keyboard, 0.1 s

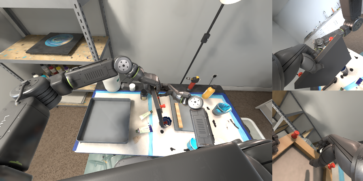R 129 476 363, -96 28 6, 6 0 100, 45, tips 13 11 105, 18 68 105, 3 68 106, -11 69 102, -23 70 92. L 86 393 290, 27 96 -6, -96 27 7, 12, tips 15 -26 104, 17 -51 106, 3 -50 105, -10 -47 102, -23 -45 92. Base. Head -10 53. Camera 754, 0 79 61, 100 0 0

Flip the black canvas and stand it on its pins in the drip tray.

R> d15 r4 s1 i1 l1 z10 thumb 0 -5 0 index 0 4 0 middle 0 5 0 ring 0 4 0 little 1 3 0 L> a3 f1 s3 e1 j1 x11 thumb -1 0 0 little 1 0 0
